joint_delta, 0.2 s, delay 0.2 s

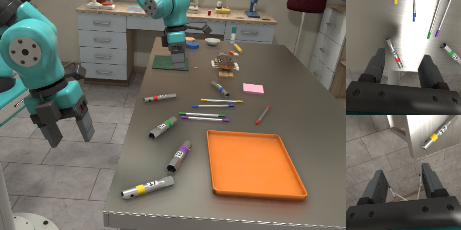R joints 4 20 116 -32 28 -74, 582 -361 141, 29 6 -96, 95 6 29, 62. L joints -15 43 84 -25 49 -146, 733 142 145, 17 -6 -98, 9 -99 7, 61. Camera 847 -890 497, -10 88 -47, 99 15 6

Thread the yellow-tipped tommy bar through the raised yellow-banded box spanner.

R483606337549648775500 L535654216540690441500
